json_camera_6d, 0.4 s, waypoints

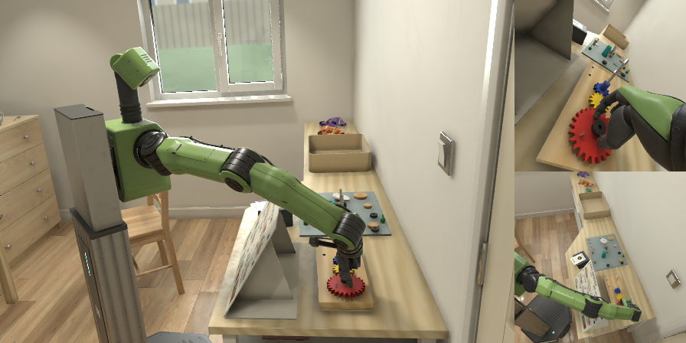R 239 288 1183, 7 94 32, 27 -33 90, 13, tips 2 28 124, 27 68 125, 6 45 70, -10 42 61. Base. Camera 737, -6 -94 -32
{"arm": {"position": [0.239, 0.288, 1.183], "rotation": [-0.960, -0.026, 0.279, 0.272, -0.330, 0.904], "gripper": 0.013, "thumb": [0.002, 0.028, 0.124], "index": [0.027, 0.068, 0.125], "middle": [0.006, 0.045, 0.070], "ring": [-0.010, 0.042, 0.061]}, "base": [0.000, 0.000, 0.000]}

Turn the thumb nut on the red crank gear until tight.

{"arm": {"position": [0.239, 0.287, 1.183], "rotation": [-0.960, -0.026, 0.279, 0.271, -0.330, 0.904], "gripper": 0.000, "thumb": [0.011, 0.049, 0.122], "index": [0.023, 0.048, 0.120], "middle": [0.006, 0.045, 0.069], "ring": [-0.010, 0.042, 0.061]}, "base": [0.000, 0.000, 0.000]}
